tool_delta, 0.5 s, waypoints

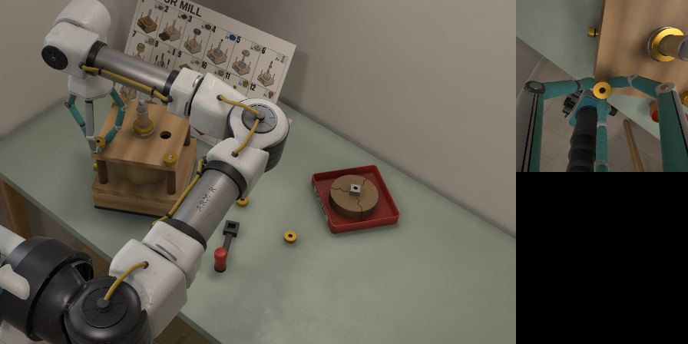R -252 1078 1049, 0 100 0, 87 0 -49, 22, tips 0 -17 199, 15 9 199, -16 9 199. Camera 1272, 5 74 67, 100 -7 0

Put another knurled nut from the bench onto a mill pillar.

R500500513500500500486t500512496i483491494m516491494
